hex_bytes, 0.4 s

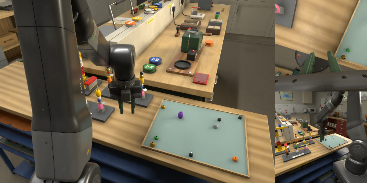R -52 494 579, 0 100 0, 100 0 3, 31. Base. Camera 624, -2 58 82, 100 3 0

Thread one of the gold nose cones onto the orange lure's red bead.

635A499A87FC7F5B95B7B800800800
